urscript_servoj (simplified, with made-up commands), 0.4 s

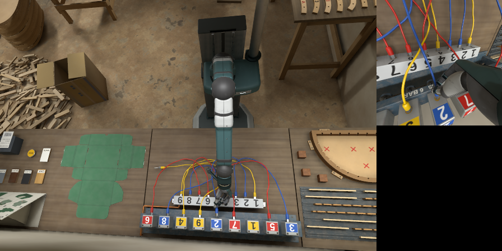R joints 1 47 91 5 -124, 744 -48 150, 74 -51 -43, 1 66 -75, 0, tips 16 39 125, 18 52 126, 6 43 71. Torso joints 700. Base. Camera 811 -19 1388, -37 -14 -92, -2 99 -14
servoj([0.0171, 0.8122, 1.5874, 0.0959, -2.1683])
rq_move(255)
set_thumb([0.016, 0.039, 0.125])
set_index([0.018, 0.052, 0.126])
set_middle([0.006, 0.043, 0.071])
set_torso([0.700])
set_base([0.000, 0.000, 0.0000])

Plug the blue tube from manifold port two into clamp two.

servoj([0.0202, 0.8427, 1.5233, 0.1317, -2.1709])
set_thumb([0.018, 0.067, 0.112])
set_index([0.022, 0.025, 0.112])
set_middle([0.006, 0.044, 0.066])
set_base([0.000, 0.000, -0.0004])
